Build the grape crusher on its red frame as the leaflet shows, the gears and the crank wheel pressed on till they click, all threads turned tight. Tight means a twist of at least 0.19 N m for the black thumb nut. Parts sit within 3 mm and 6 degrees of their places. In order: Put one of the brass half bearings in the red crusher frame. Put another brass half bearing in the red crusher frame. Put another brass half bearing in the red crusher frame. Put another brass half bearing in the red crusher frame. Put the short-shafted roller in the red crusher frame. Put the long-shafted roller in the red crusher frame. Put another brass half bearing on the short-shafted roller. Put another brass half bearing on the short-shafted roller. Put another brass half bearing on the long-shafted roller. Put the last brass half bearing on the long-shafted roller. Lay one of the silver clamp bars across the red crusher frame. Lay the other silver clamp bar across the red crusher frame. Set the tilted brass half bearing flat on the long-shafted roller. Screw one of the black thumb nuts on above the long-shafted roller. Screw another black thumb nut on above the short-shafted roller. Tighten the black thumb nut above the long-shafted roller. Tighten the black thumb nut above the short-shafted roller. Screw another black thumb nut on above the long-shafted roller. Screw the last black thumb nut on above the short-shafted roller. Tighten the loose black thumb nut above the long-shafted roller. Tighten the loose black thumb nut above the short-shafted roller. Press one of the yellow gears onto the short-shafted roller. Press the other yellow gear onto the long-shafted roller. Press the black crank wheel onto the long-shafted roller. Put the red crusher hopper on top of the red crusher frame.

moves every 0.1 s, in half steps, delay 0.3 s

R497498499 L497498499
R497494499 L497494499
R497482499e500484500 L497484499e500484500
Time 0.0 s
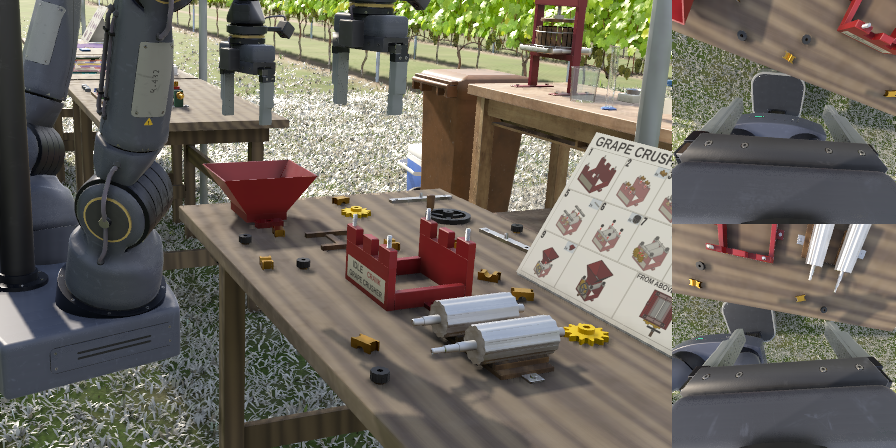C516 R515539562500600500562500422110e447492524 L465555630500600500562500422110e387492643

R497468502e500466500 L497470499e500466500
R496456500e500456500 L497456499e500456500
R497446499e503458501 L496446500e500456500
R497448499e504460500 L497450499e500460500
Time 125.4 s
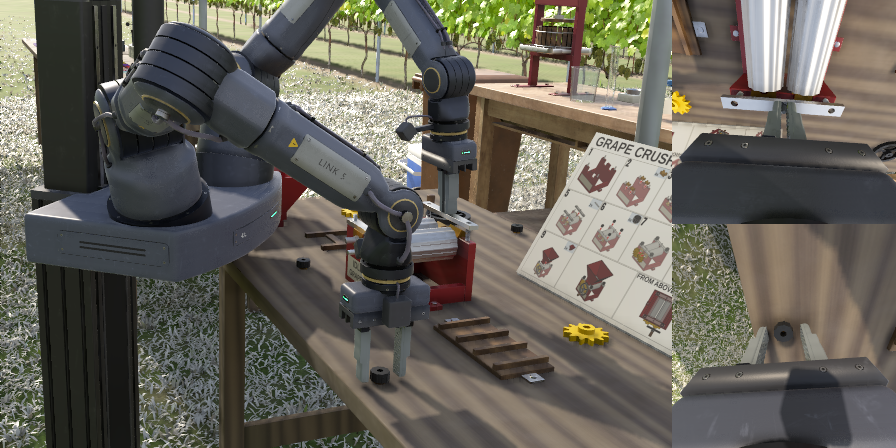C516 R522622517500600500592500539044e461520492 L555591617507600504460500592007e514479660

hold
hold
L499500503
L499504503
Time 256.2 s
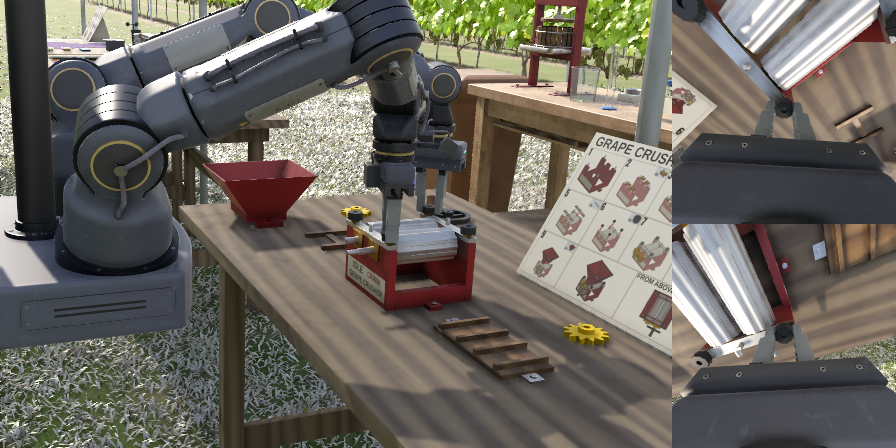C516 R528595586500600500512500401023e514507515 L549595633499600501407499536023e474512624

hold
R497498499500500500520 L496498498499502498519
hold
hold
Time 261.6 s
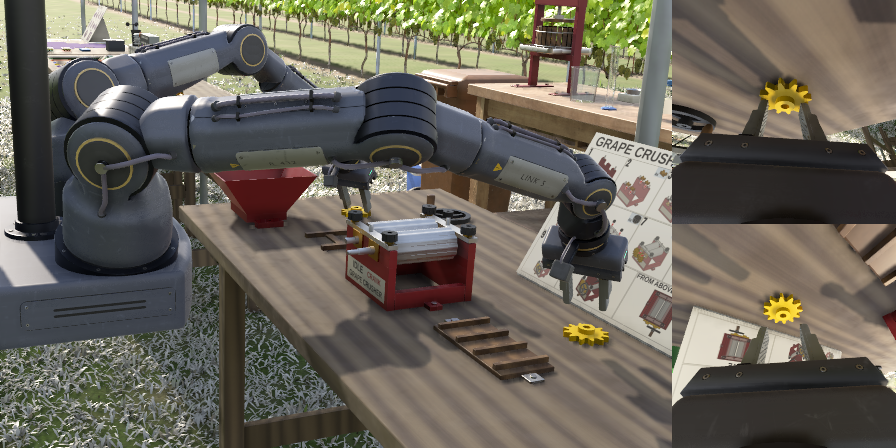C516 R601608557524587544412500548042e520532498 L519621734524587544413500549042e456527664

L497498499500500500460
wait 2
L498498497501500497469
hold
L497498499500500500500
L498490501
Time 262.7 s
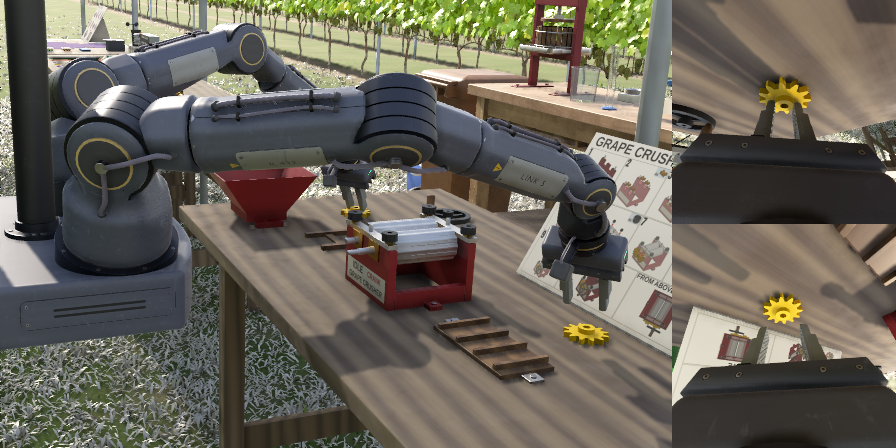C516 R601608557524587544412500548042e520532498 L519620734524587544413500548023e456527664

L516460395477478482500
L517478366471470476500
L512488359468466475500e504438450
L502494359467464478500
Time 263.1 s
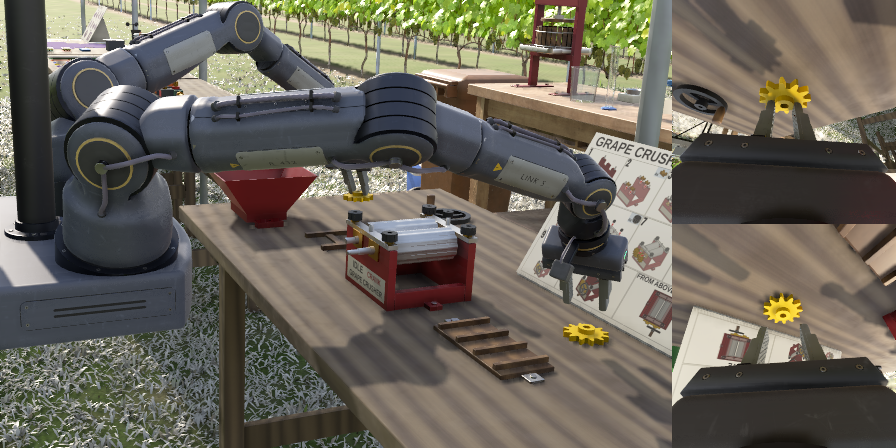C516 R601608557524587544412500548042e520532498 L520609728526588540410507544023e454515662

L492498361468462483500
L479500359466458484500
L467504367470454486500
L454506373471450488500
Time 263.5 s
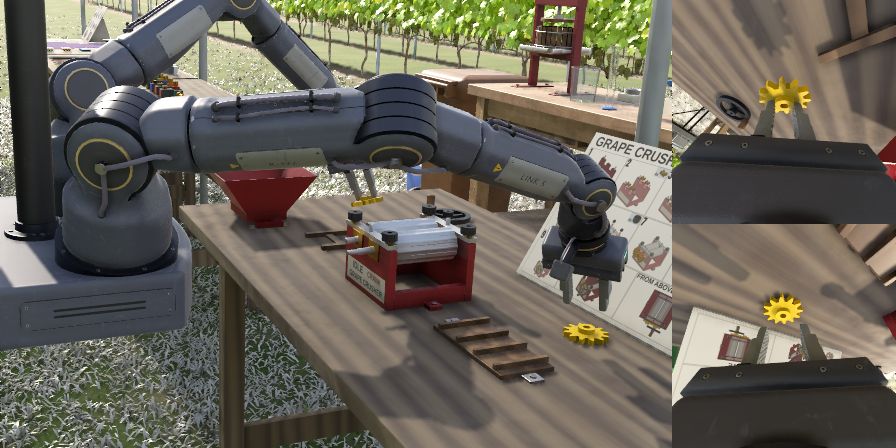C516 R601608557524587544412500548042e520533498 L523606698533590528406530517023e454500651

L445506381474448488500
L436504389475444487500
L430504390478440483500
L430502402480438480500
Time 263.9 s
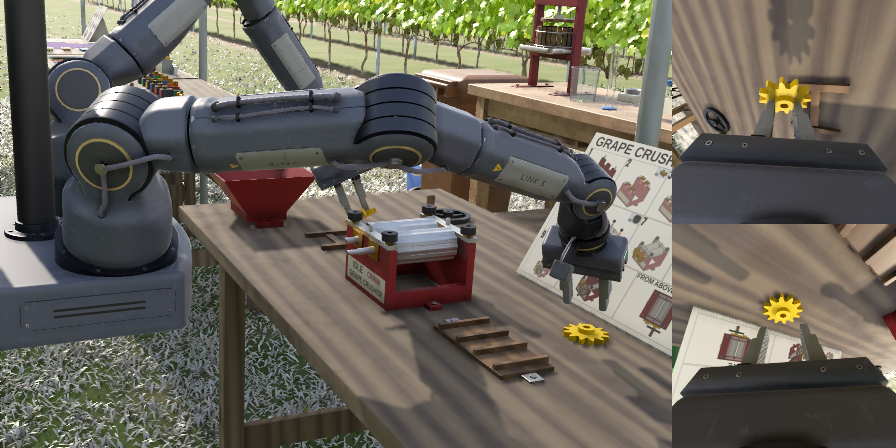C516 R601608557524587544412500548042e520533498 L516607668536591518411540476023e453489637

L430502409479436475500e495482456
L435498413480434468500e498490478
L449494416481436460500e507504488
L467490414480440454500e525522491
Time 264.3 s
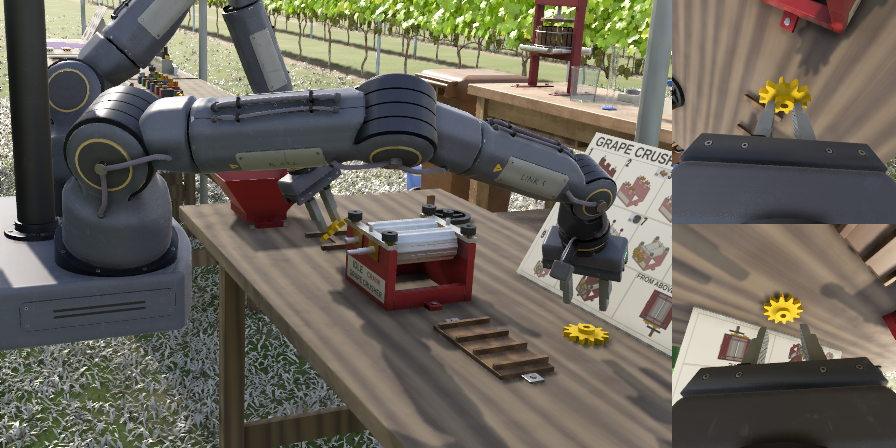C516 R601608557524587544412500548042e520533498 L502608645540590520437542434023e453482622

L485488413474444445500e546540480
L504486410470450438500e566560463
L521488403468458435500e576580444
L537490417470468441500
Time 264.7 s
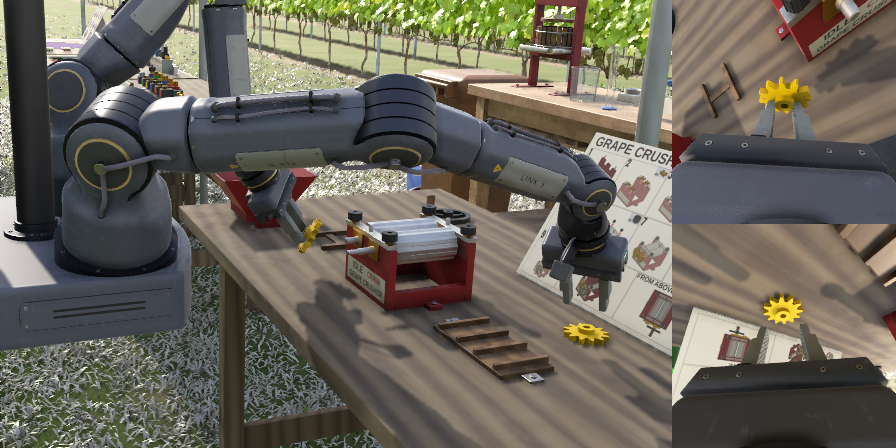C516 R601608557524587544412500548042e520533498 L491607626553580529489540409023e454482617

L550492440473478451500
L550494471481486467500
L544496498
L530498509
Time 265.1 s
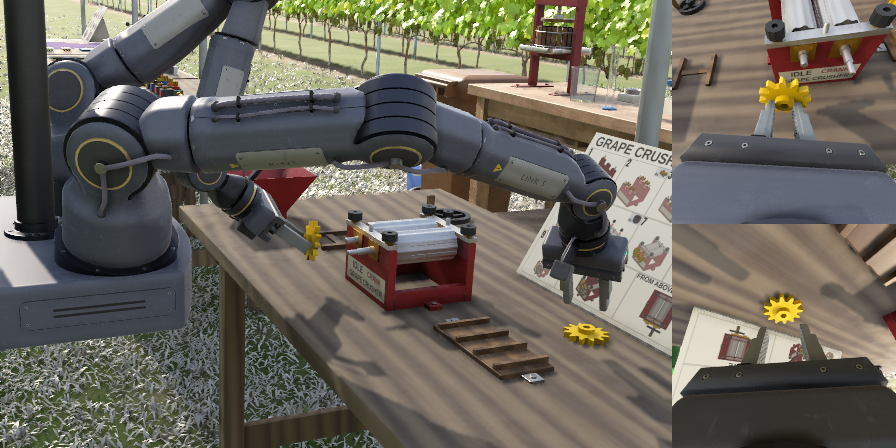C516 R601608557524587544412500548042e520533498 L494604606574558534532513406023e468497607

hold
L499498503
hold
hold
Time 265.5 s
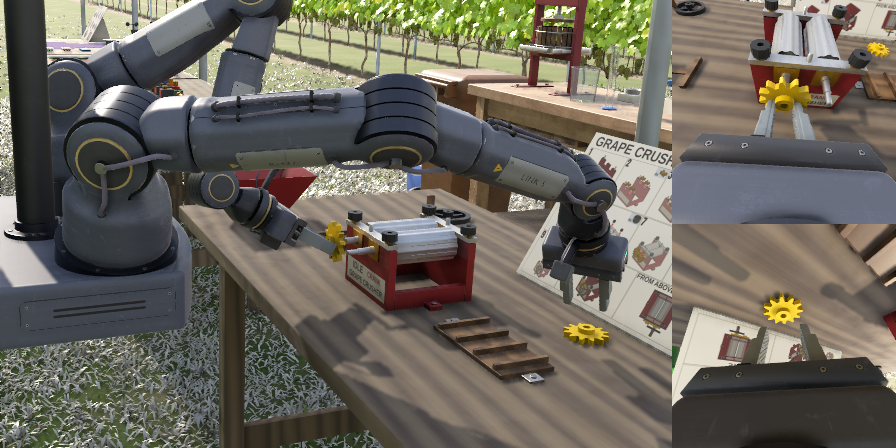C516 R601608557524587544412500548042e520533498 L504604603580550534539500408023e471501606

hold
hold
L497500502
hold
L497500502
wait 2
R499504506 L501498502492500495500
R501512509 L506498501486500492500
R505524516 L505498504490500495500
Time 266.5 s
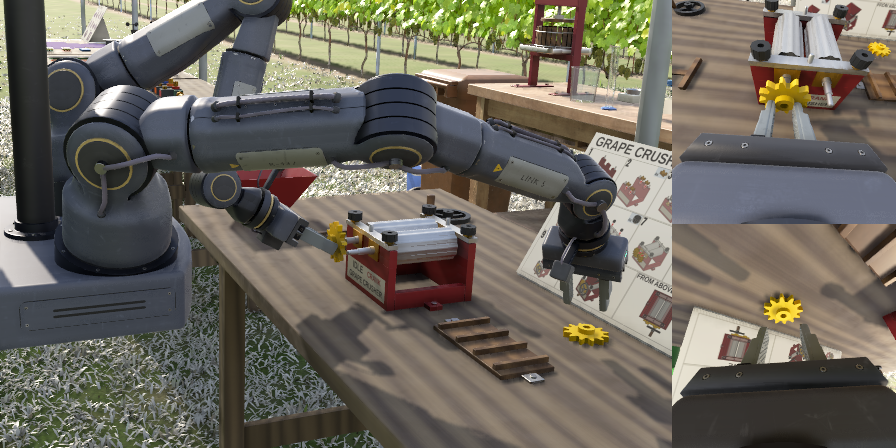C516 R601608557524587544412500548042e520533498 L504604604580550534539500408023e471501606

R508534521 L502498503
R508538521 L504498502
R508536521 L507498503
R507526515 L505498504
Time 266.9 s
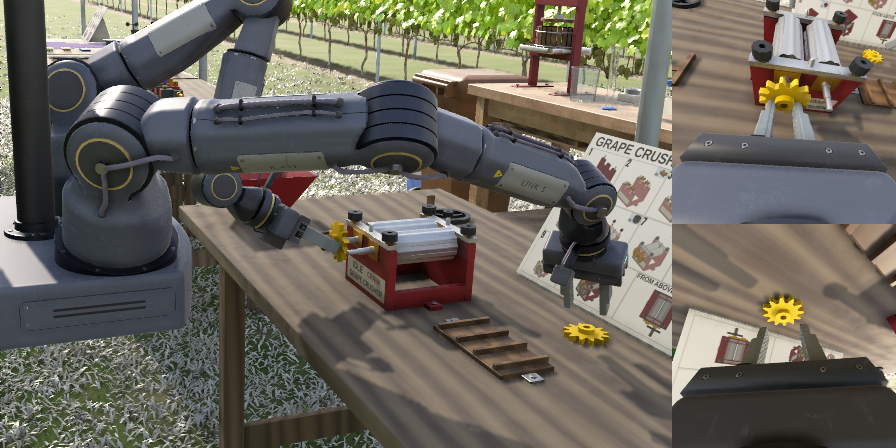C516 R602611559524587544412500548042e521536500 L505604604581550531539493408023e471501609

R502516511 L505500504
R499506506 L504500502
R498500501 L502498503
L502498503
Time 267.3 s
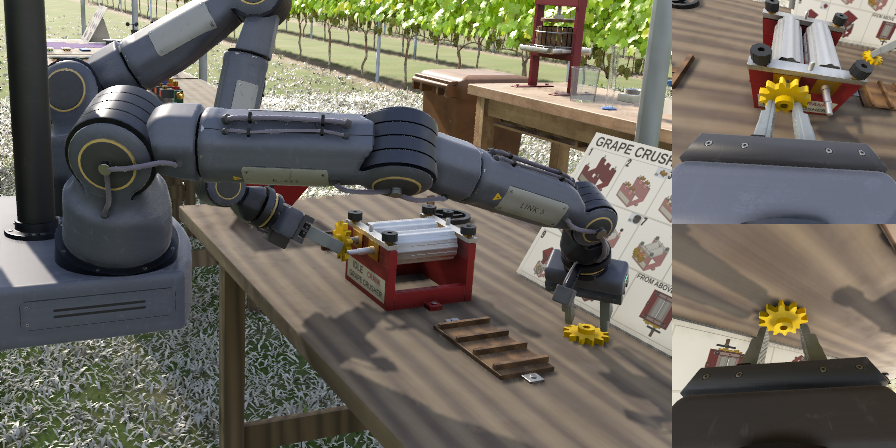C516 R605619563524587544412500548042e522544507 L507604604581550531539493408023e471501610

L504498502
hold
hold
hold
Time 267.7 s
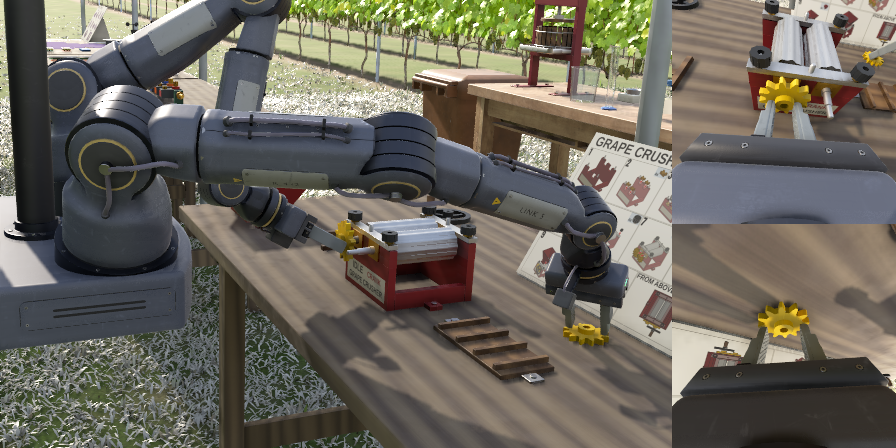C516 R605621564524587544412500548042e522545508 L508604605581550531539493408023e471501610

L505498504
L513498509
L519500511
L522500512
L526500514499500498500
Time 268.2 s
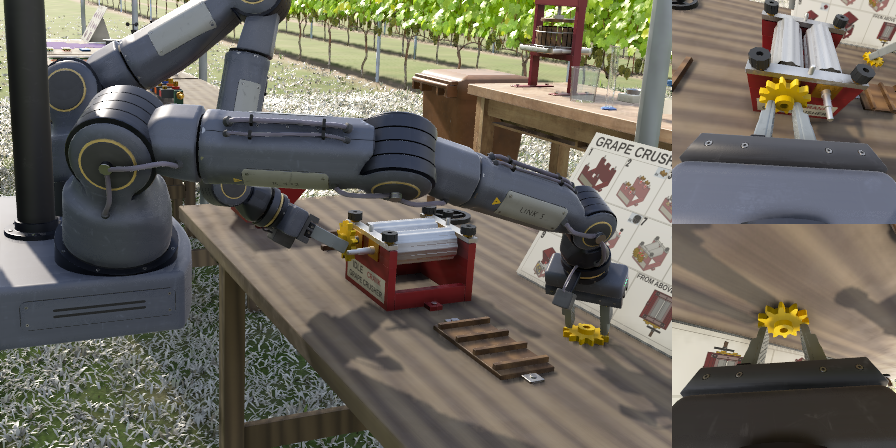C516 R605621564524587544412500548042e522545508 L509604605581550531539493408023e471501610

L533502519
L535502518
R502502503 L532502517
L523500514
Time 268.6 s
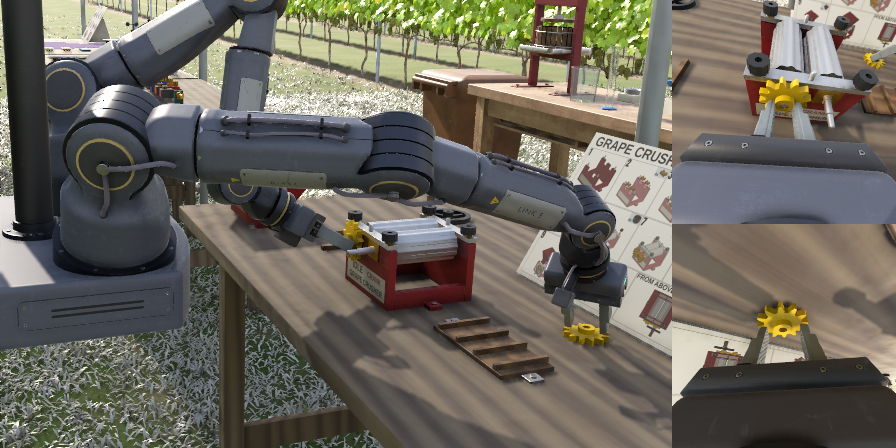C516 R604620563524586544412500548042e522545508 L511604606581551530538492408023e470500612

L513500509
L503498505
L497498502
L493498500
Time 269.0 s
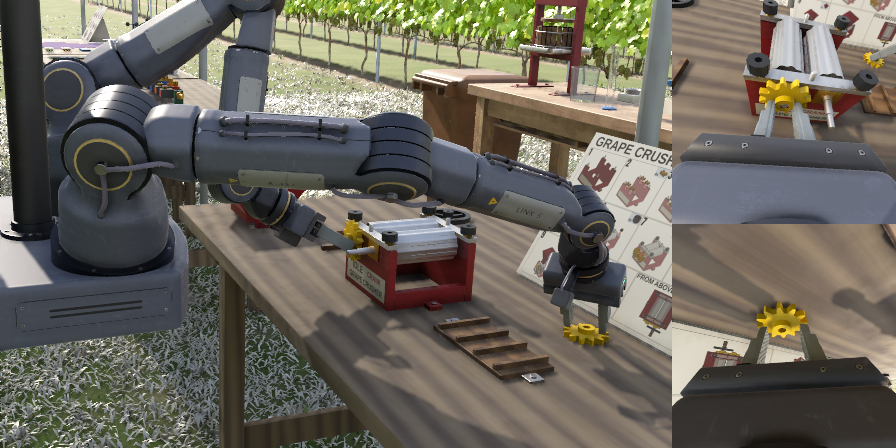C516 R604620563524586544412500548042e522545509 L511604606581551529538492408023e470500613

L489498498
hold
hold
L493498500
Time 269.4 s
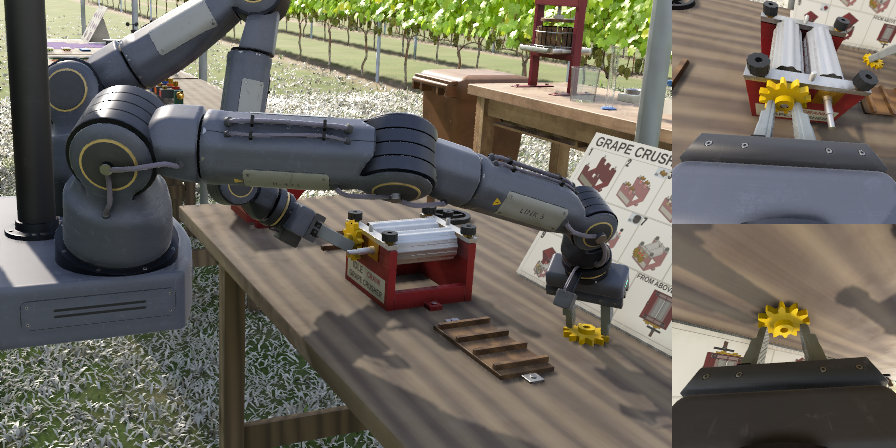C516 R605621564524587544412500548042e522545509 L511604606581550530539492408023e470500612

hold
R496498500500500500460 L493498500500500500513
R496498500500500500460
R496498500500500500460
hold
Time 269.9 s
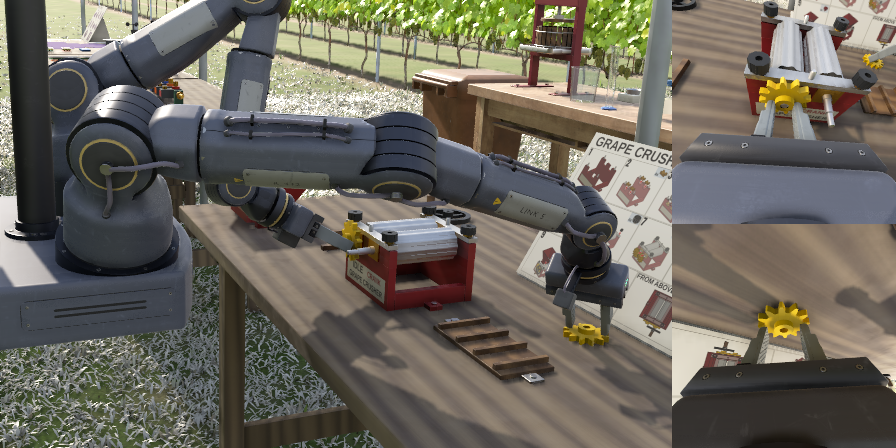C516 R605621564524587544412500548042e522545508 L511604606581550530539492408023e471501611

R498498501
R498498501500500500473
R497494502 L496498500
R497482502e501496497 L486492497
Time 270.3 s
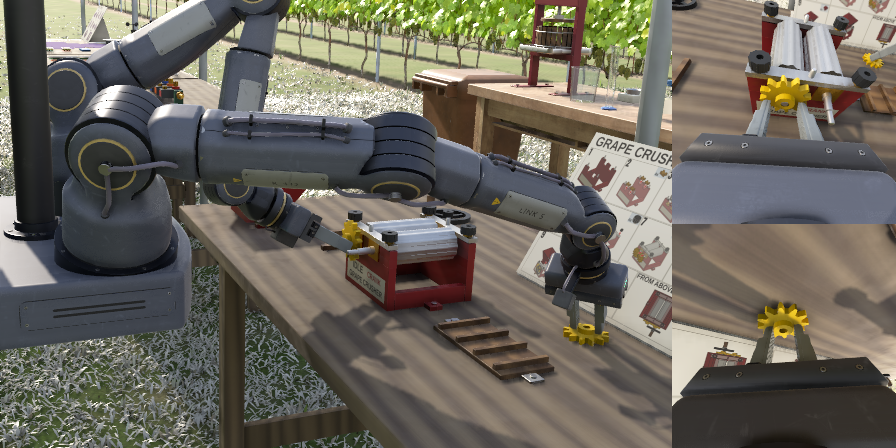C516 R605621563524587544412500548024e522545508 L510604606581550530539492408036e470500611

R497464502e500488493 L473484491
R492442505502496496500 L454474484
R484424512504488491500 L438466485496500500500
R463422535508470479500 L427478516473496506500
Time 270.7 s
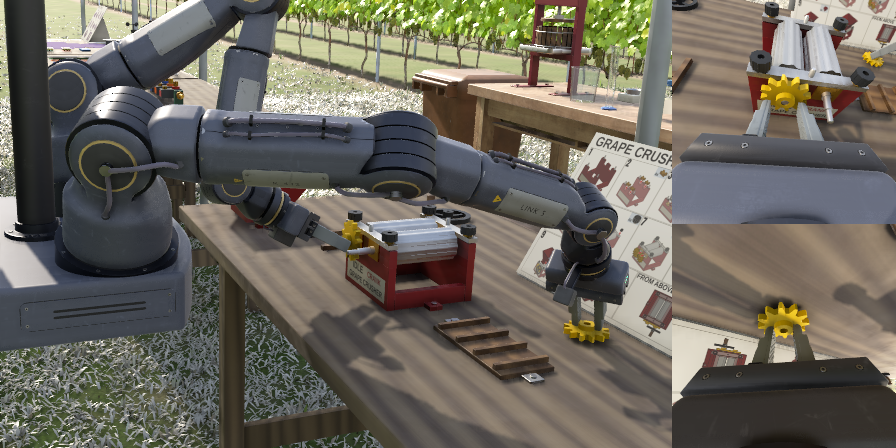C516 R605619564524587544412500548024e522544508 L508603605581550530539492408036e470500611

R446424556512454466500 L423494551447492510500
R433432566512446459500 L435506572431490515500
R430440561513448456500 L455510571427490520500e366448661
R433448547511456458500 L477508564436486529500e356444609
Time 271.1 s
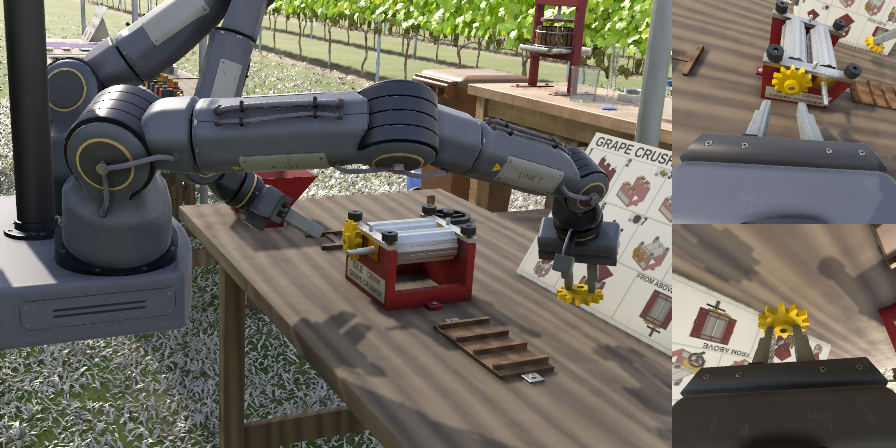C516 R600604569526582551406509534024e521534501 L495598606579556524541481411036e466494613

R435454536510462460500 L496504557447484536500e374456566
R431458532509462459500 L505502561453480542500e402470539
R417460527508460452500 L500502574464474551500
R403458519506460446500 L492496584475468561500
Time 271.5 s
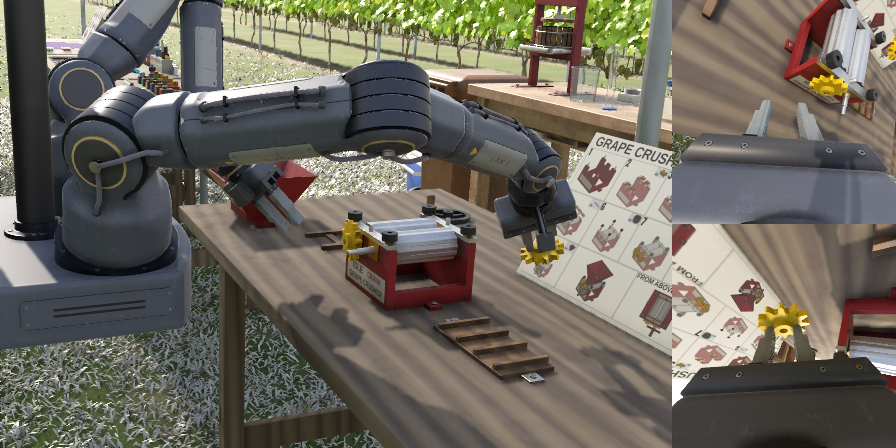C516 R585591581529568567408538501024e517528489 L488600621566575499556450434036e442484645

R391458508503462441500 L478490588487460561500e533470425
R387464498498466442500 L467488585499460555500
R385472490493470440500 L460490575506466546500
R378478488486472438500 L463490564509472537500
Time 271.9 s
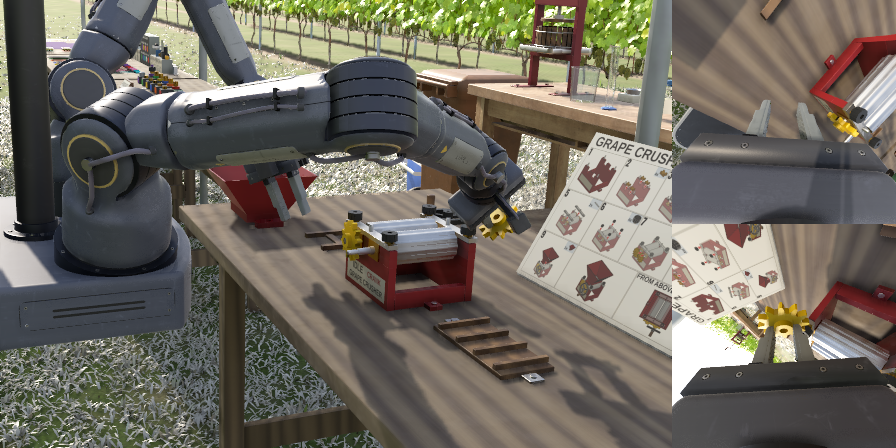C516 R567582586531553579432570479024e512526477 L487599638534594489585465461036e429477645

R378484483481474436500 L471492544509480525500
R387488482474478436500 L481496526507488515500
R394494489467480433500
R402502503460482433500 L497500502
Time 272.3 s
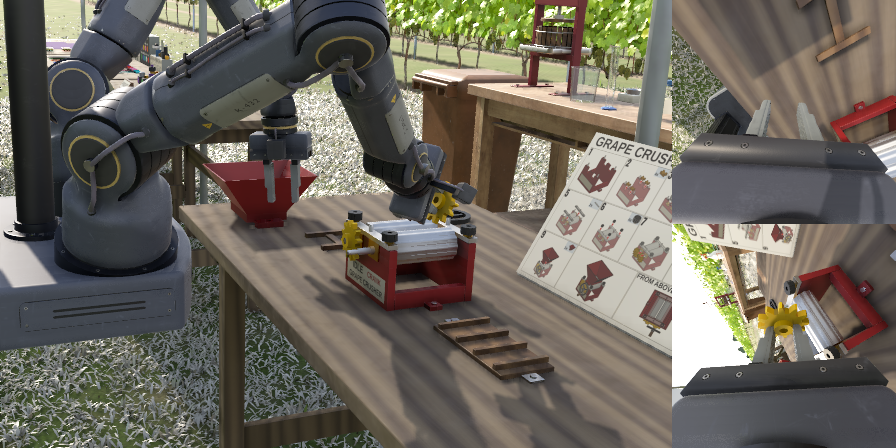C516 R541577584535544583477590462024e503503478 L480597653505600498598495483036e437474633

R417510522456484435500 L497500499500500500500
R427514537454484439500
R436518553451484441500
R448522567450486444500
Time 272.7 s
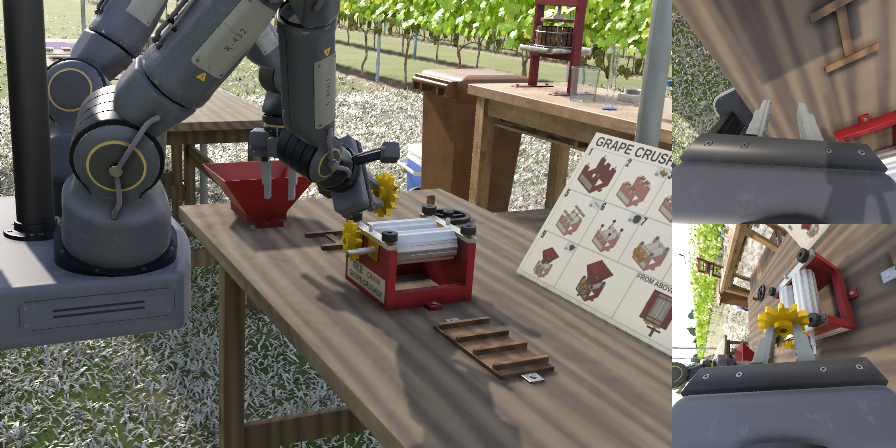C516 R519576583545545577526575440024e493482498 L479597656500600500599500487036e439475631

R455522571452486450500
R463520564457488459500
R470514550468490468500 L499498498
R479510535480492480500
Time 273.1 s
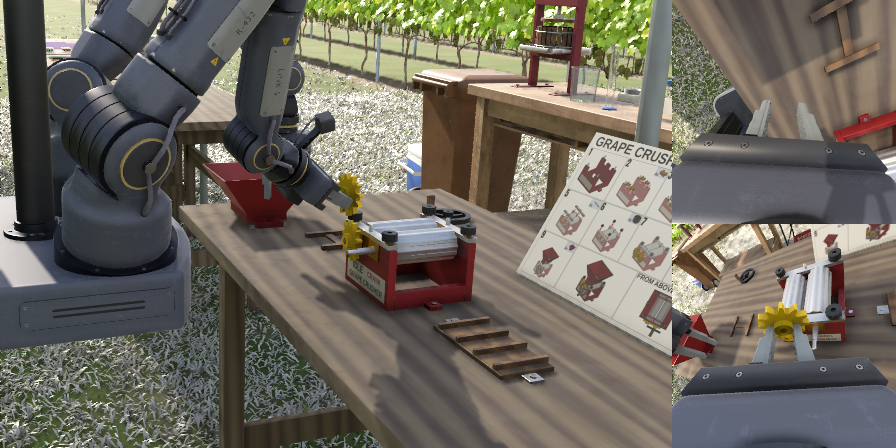C516 R507581596558549565558531425024e487478530 L479597656500600500599500487036e439475631

R489506519488496489500
hold
hold
hold
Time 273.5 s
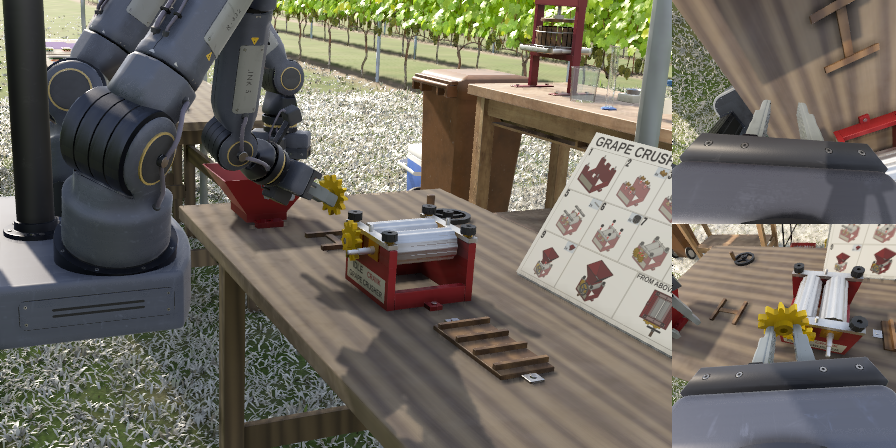C516 R502584606564550558567502426024e475479551 L479597656500600500599500487036e439475631

hold
hold
R501498497 L500498496
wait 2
L499498498
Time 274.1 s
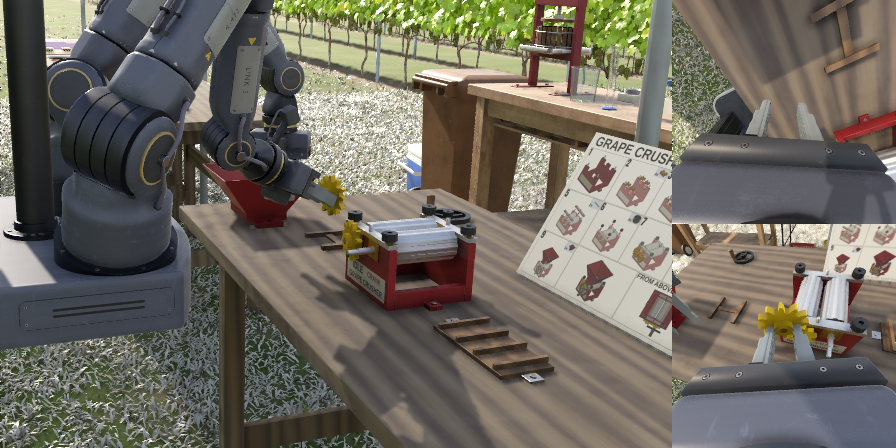C516 R502584606564550558567500426024e474479552 L479597656500600500599500487036e439475631

hold
B500501498
B499504488
L499498498 B497510471
B496517455
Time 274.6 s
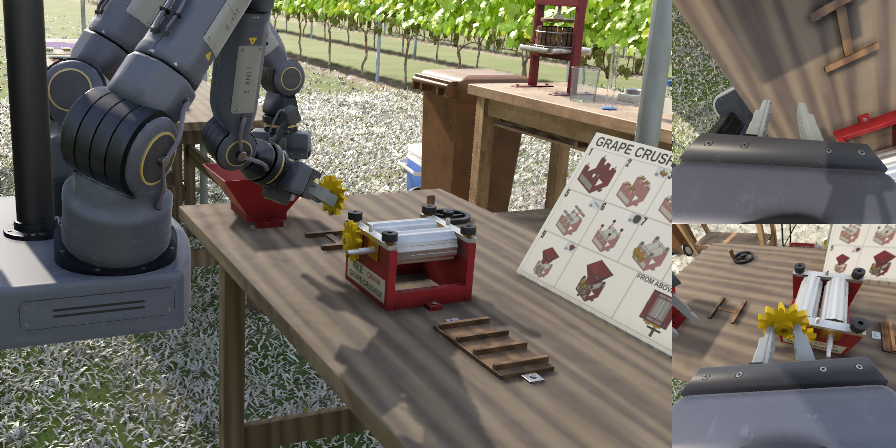C516 R502584606564550558567500426024e474479552 L479597655500600500599500487036e439475631

B496521443
B496523436
B495523435
B495521441
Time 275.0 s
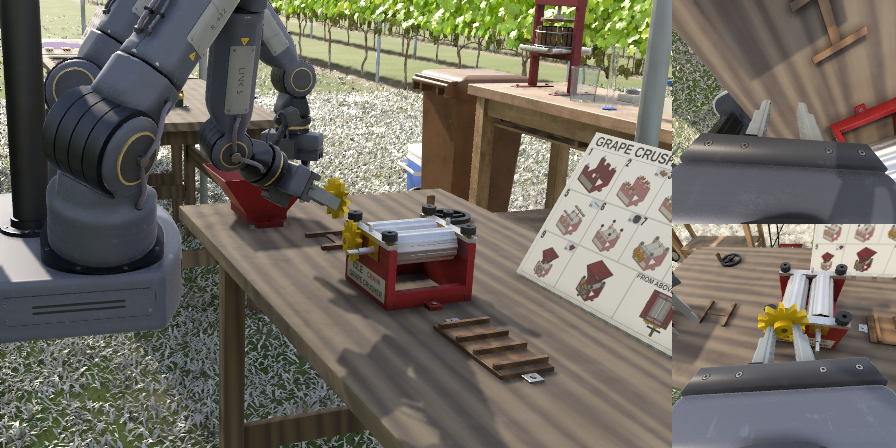C516 R504584600570550551559500419024e472479550 L486597651501600500597500477036e442475631

B496517452
B498512468
B499506484
hold
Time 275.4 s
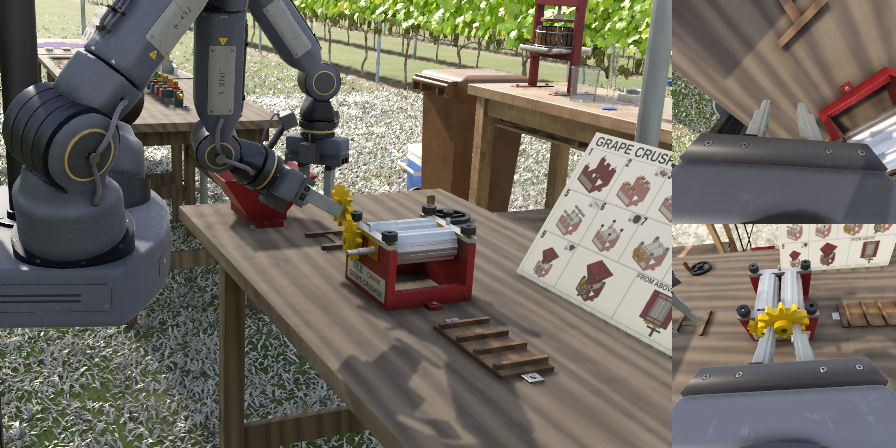C516 R505584589578550537543500410024e464479546 L497597643500600500591500459036e451475631

hold
R496498498
hold
hold
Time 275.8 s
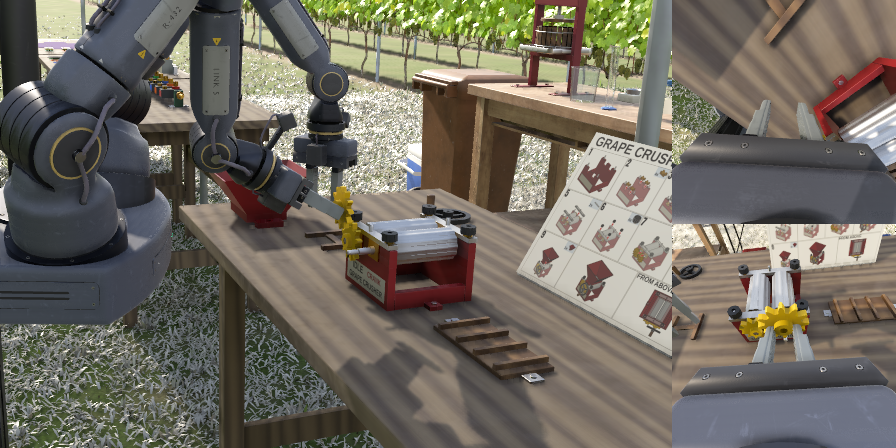C516 R506584587580550534539500408024e462479545 L500597641500600500590500456036e454475631

hold
R493512497
R485530495
R473556491
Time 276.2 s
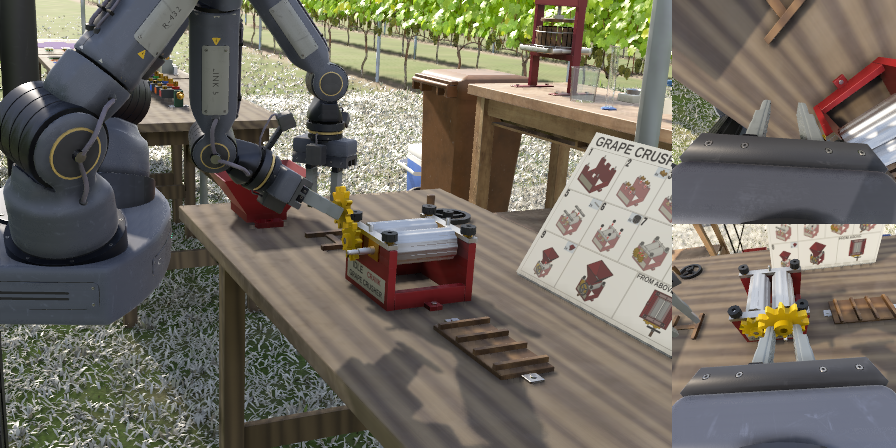C516 R506584587580550534539500408024e462479545 L500597641500600500590500456036e454475631

R467576490
R482574497
R503558505500498500500
R520532509
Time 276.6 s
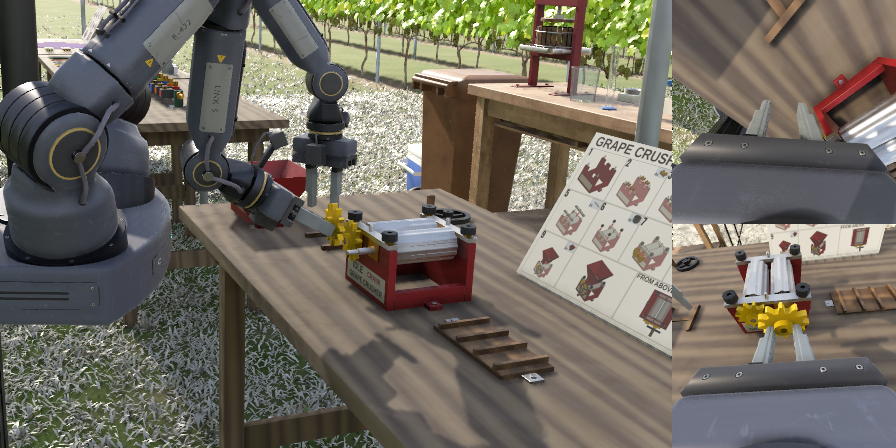C516 R502593586580550534539500408024e466485551 L500597641500600500590500456036e454475631

R525510510
R516500506
hold
hold
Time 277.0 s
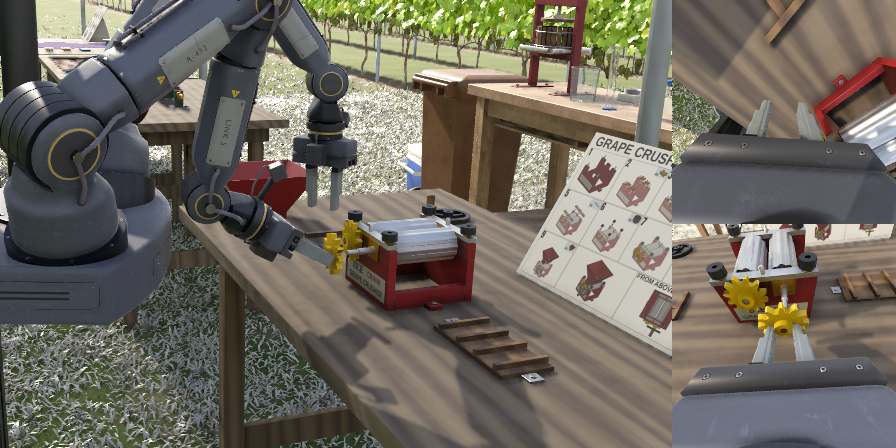C516 R503604587579550534540500408024e473498559 L500597641500600500590500456036e454475631

hold
R506496498498500497500
R514494496494500494500
R513494499
R508496502
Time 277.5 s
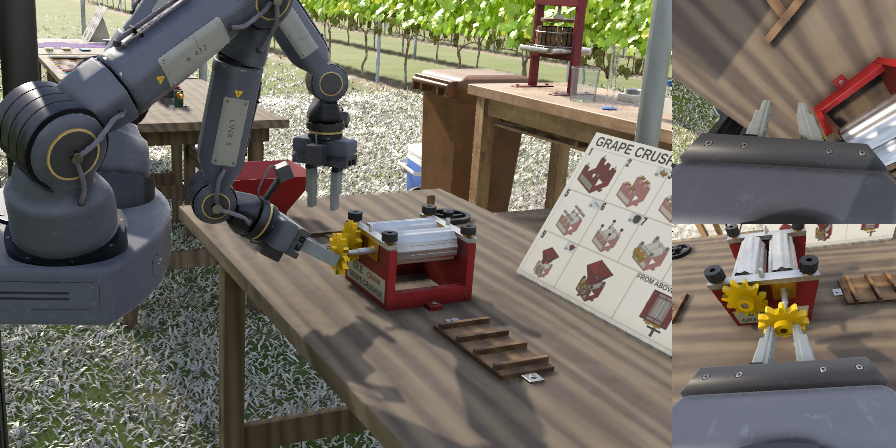C516 R505604588579550534540500408024e473498558 L500597641500600500590500456036e454475631

R508498502
R508498502
R512498504
R513498506
